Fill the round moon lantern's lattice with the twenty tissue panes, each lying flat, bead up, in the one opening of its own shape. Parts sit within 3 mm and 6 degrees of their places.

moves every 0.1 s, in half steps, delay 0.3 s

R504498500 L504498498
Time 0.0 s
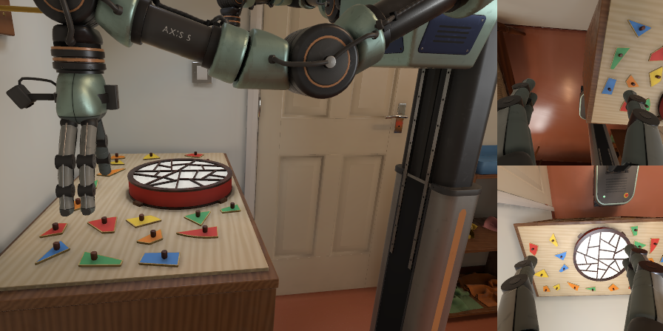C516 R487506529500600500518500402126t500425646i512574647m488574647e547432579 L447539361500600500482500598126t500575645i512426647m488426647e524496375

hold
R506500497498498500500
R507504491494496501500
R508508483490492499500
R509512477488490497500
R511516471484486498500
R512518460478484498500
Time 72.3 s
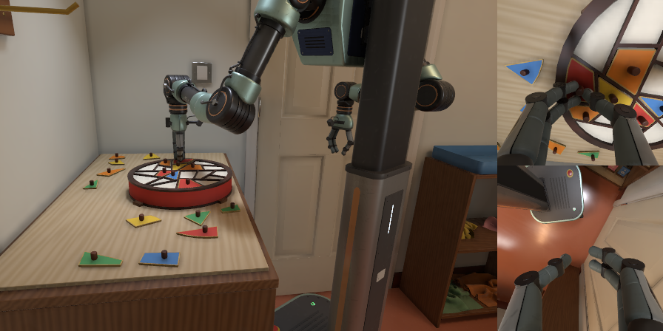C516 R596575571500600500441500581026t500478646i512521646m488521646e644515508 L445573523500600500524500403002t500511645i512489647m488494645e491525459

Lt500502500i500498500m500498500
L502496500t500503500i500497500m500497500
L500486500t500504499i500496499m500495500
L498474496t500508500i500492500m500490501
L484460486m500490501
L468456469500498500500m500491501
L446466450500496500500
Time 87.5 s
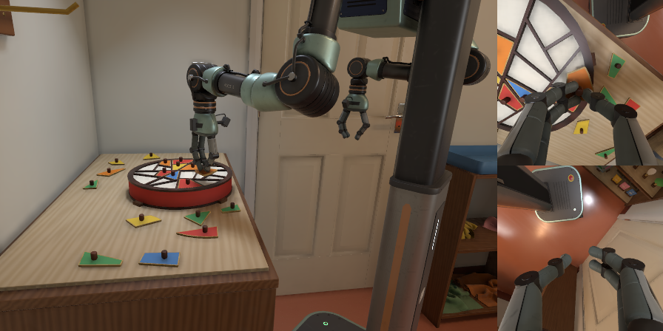C516 R599554546500600500428500569026t500478646i512521646m488521646e657493492 L474564469500600500564500423002t500511645i512489646m488494645e529507412

hold
L504500514500492500500
L509500527500482500500
L518500550500466500500
L524500570500454500500
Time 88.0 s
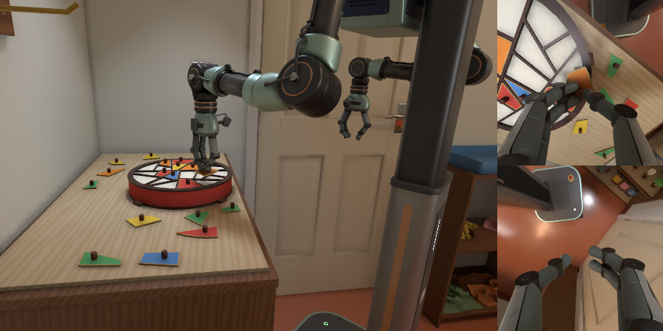C516 R599554546500600500428500569026t500478646i512521646m488521646e657493492 L474564469500600500565500424002t500511645i512489646m488494645e530507413

L528498589500442500500
L528498591498442500500
L525504578500450500500
L518510556500462500500
L509508527500478502500
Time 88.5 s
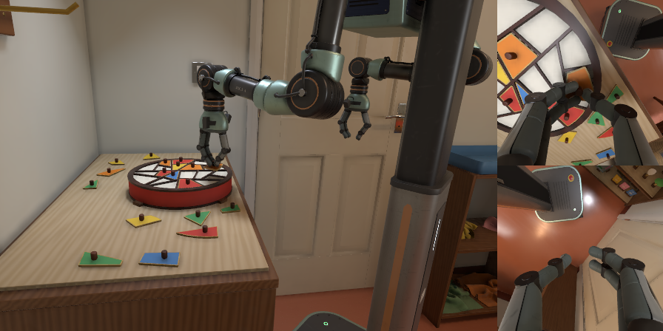C516 R599554546500600500428500569026t500478646i512521646m488521646e657493491 L479565487500600500590500456002t500511645i512489646m488494645e538512435

L505504509
hold
hold
hold
L500498500
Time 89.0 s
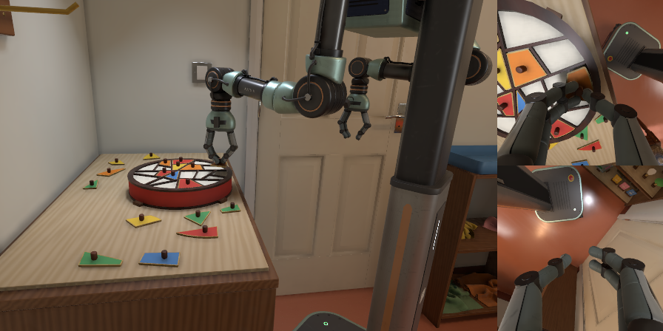C516 R599554546500600500428500569026t500478646i512521646m488521646e657493492 L482566495500600500596500473002t500511645i512489646m488494645e542512444

hold
hold
L500500498
L500500496t500497499i500508497
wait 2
L502498500
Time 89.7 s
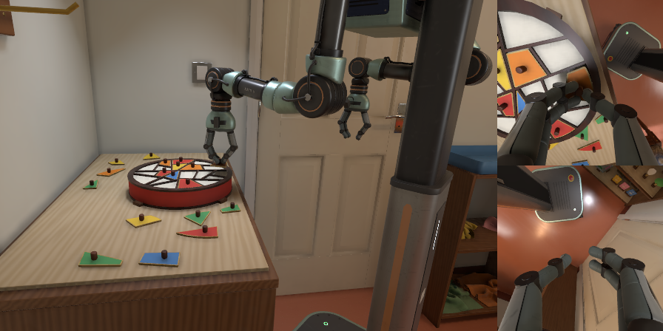C516 R599554546500600500428500569026t500478646i512521646m488521646e657493492 L482567495499600500596500473002t500511645i512490646m488494645e542512443

hold
L502504500
L504514498500502498500
L504524498500504498500
L504526498
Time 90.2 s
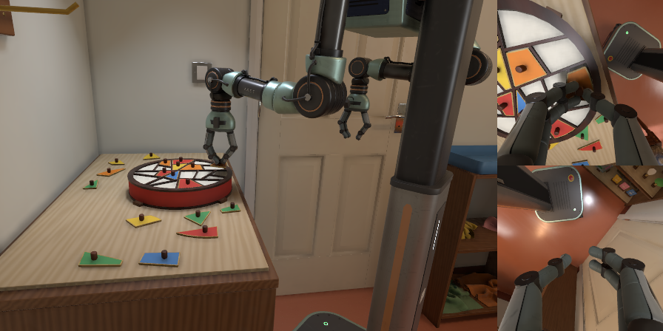C516 R599554546500600500428500569026t500478646i512521646m488521646e657493492 L482567495499600500596501473002t500511645i512490646m488494645e542512443

L502524500
L502518500
L500510500
hold
hold
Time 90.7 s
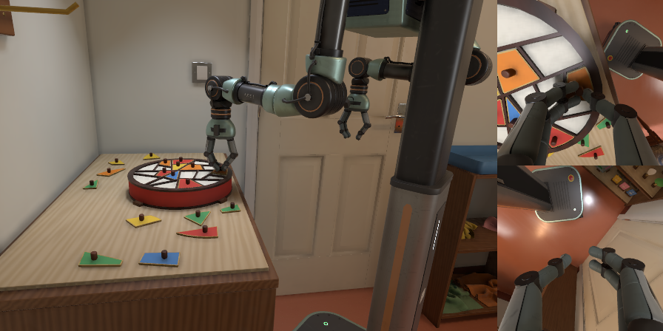C516 R599554546500600500428500569026t500478646i512521646m488521646e657493492 L482573494500600499596500471002t500511645i512490646m488494645e542512443

hold
Lt500498500i500504499
L502496500t500501500i500501500
Lt500501500i500499500m500498500
L502494500t500503499i500497499m500497500
L500486498t500504499i500496499m500495500
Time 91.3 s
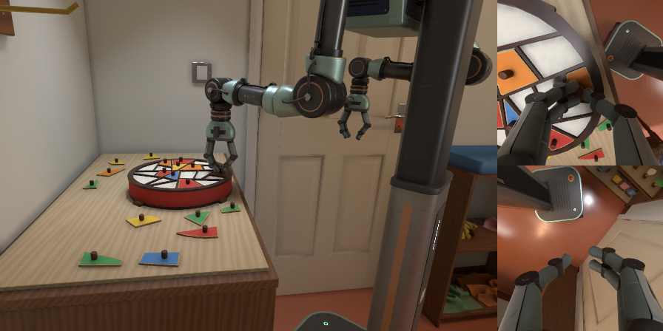C516 R599554546500600500428500569026t500478646i512521646m488521646e657493492 L482573494500600500596500471003t500512645i512489647m488494645e542512443

L497474494t500508500i500492500m500490501
L488462481500502502500m500490501
L476458462i500494501m500491501
L454468435500502500500
L440484412500502498500
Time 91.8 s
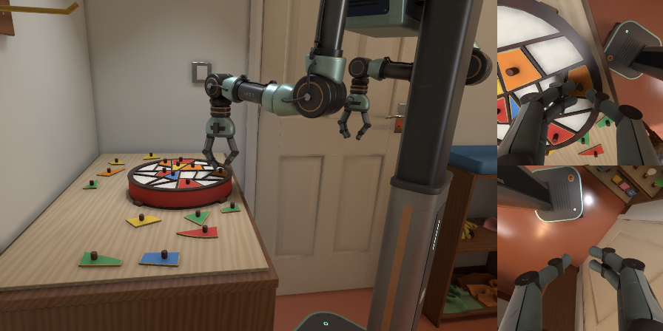C516 R599554546500600500428500569026t500478646i512521646m488521646e657493492 L480567492499600500595500470020t500520645i512482646m488484646e541513441

L429494401500504498500
L426498398
L428498399502502500500
L430500397500502500500
L430506399500504500500
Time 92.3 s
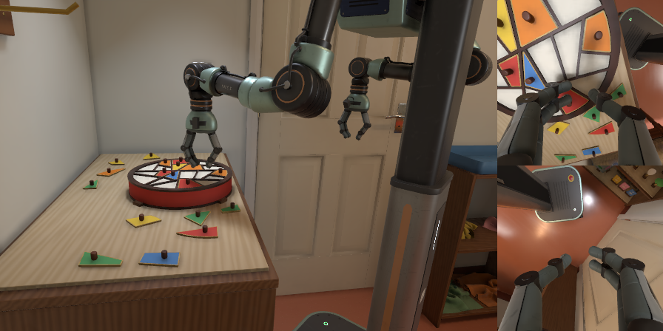C516 R599554546500600500428500569026t500478646i512521646m488521646e657494492 L466564473500600500595499468024t500521645i512480647m488480646e524508419

L431516401500504502500
L431538403500504502500
L433556407
L447556425500502500500
L462546444
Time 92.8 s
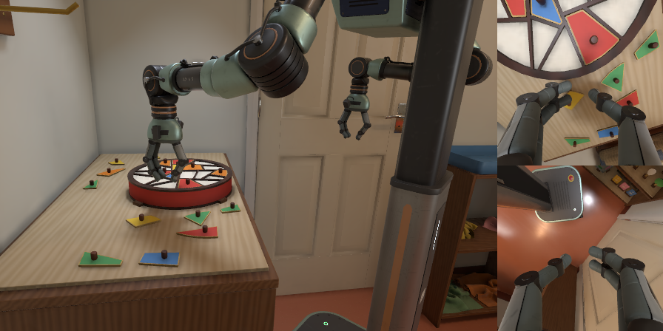C516 R599554546500600500428500569026t500478646i512521646m488521646e657493492 L447569446500600500594500465024t500521645i512480647m488480646e510494400

L481526472
L495510491
L502500500
hold
hold
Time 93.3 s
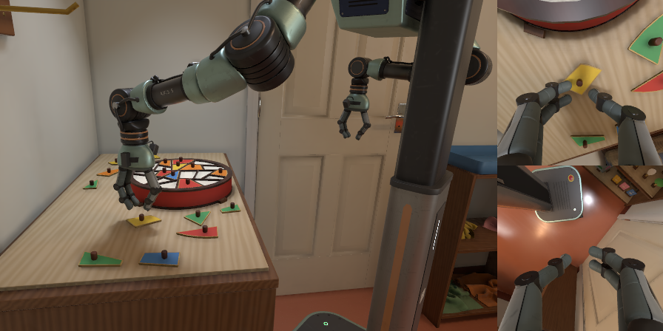C516 R599554546500600500428500569026t500478646i512521646m488521646e657493492 L438579434501600500594499465024t500521645i512480647m488480646e506493402

hold
hold
hold
L504498502
hold
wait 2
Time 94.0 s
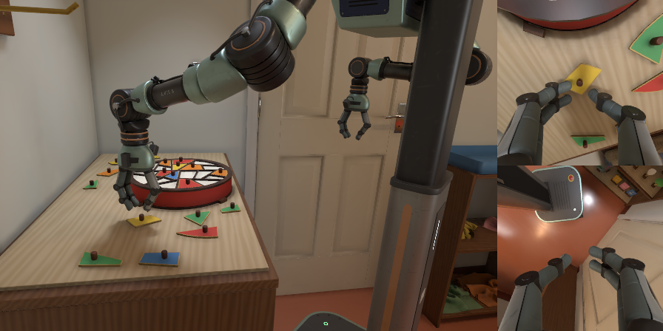C516 R599554546500600500428500569026t500478646i512521646m488521646e657493492 L438579434500600500594500465024t500521645i512480647m488480646e506493403

L502508502t500496500i500505500m500504500
L502522502
L502530502t500496500i500505500m500504500
L502530502t500496500i500505500m500504500
L502520502t500496500i500505500m500504500
L502510502t500496500i500505499m500504500
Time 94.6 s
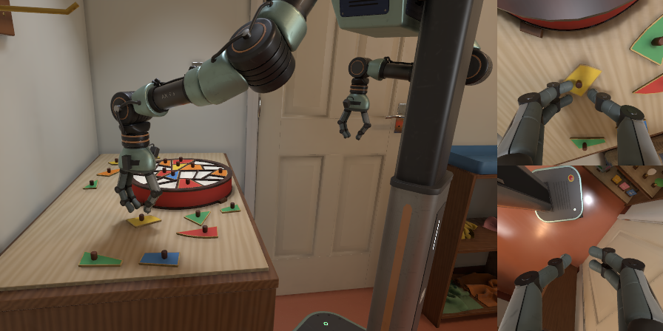C516 R599554546500600500428500569026t500478646i512521646m488521646e657493492 L439583435500600500594500465017t500517645i512484647m488483646e506495405

Lt500496500i500504499m500504500
Lt500499500i500502500m500501500
L502498500t500496498i500504499m500502499
Lt500495498i500505499m500503499
hold
